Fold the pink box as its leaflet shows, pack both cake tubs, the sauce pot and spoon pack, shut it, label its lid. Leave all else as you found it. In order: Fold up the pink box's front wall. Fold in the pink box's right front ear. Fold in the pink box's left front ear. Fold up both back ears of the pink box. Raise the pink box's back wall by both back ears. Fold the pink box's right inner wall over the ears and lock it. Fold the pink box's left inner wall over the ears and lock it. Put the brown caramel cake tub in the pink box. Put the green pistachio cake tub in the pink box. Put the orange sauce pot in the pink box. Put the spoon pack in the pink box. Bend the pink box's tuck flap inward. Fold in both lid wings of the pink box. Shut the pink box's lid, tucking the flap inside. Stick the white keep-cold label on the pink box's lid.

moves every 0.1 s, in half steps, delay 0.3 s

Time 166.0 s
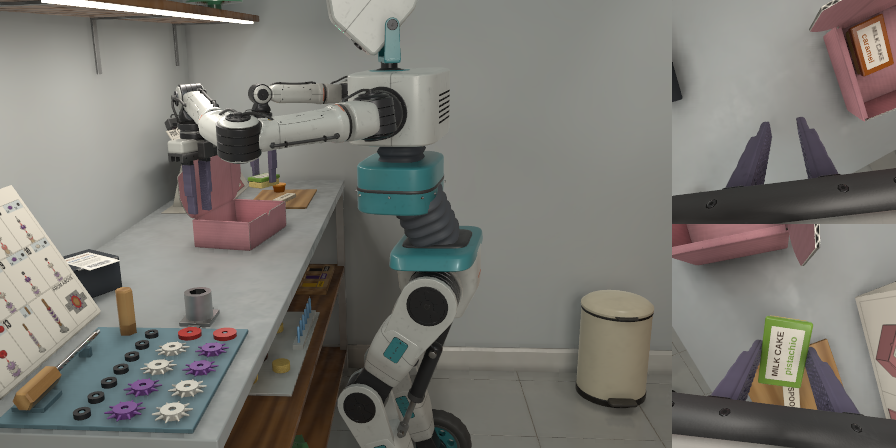C515 R441604773499600500422499562058e512541800 L417597646500600500553500585036e453545582

R499490409499552497500
R488492409501554498500
R473496408500554500500
R462500406497552501500e441496436
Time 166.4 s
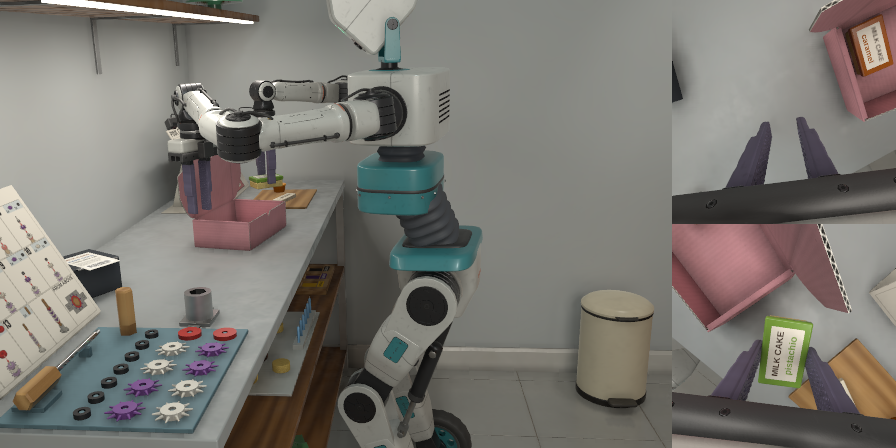C515 R445601754500600500452500588058e508540797 L417596646500600500553500585036e453545582

R454502403498552499500e438496427
R450504403500552500500e440498417
R452508408500550500500e449500416
R457516419499544502500e461506423
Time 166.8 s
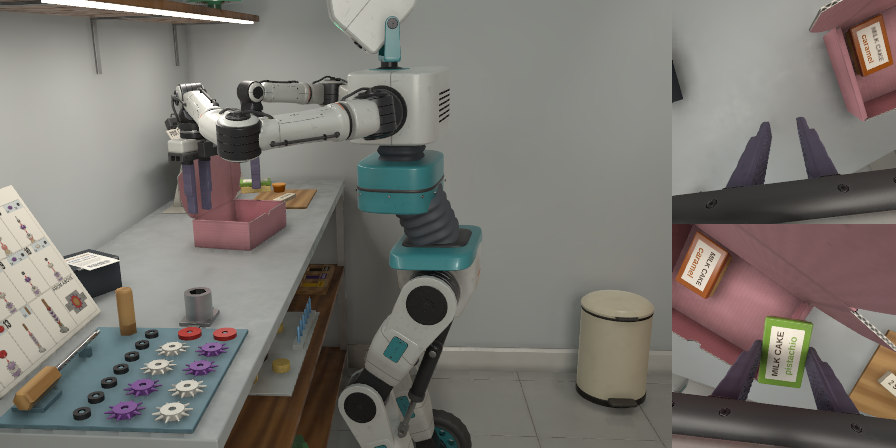C515 R438600733500600500491500600058e496540785 L417596646500600500553500585036e453545582

R470540445499528502500e476518446
R485564473499514502500
R494578493499506502500
R498580499
